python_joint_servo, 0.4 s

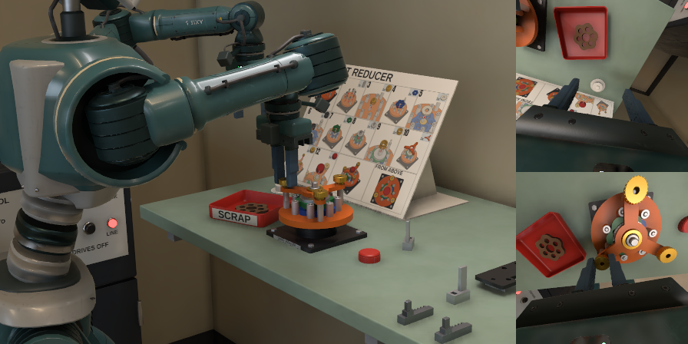R joints 101 -2 -102 81 -78 79 63, 421 93 109, 1 0 -100, 32 -95 0, 24. L joints 113 63 -103 104 -79 94 -120, 442 319 192, 1 0 -100, -34 94 0, 80. Torso joints 390. Base. Camera -191 -1375 554, 34 90 -26, 93 -36 -4
right.servo_j([1.757, -0.040, -1.784, 1.420, -1.364, 1.378, 1.100])
right.gripper.move(0.024)
left.servo_j([1.968, 1.098, -1.802, 1.809, -1.376, 1.641, -2.094])
left.gripper.move(0.080)
torso.move(0.390)
base.move(0.000, 0.000, 0.000)

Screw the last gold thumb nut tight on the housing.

right.servo_j([1.819, -0.055, -1.860, 1.424, -1.285, 1.313, 2.065])
right.gripper.move(0.017)
left.servo_j([1.967, 1.098, -1.802, 1.811, -1.376, 1.640, -2.093])
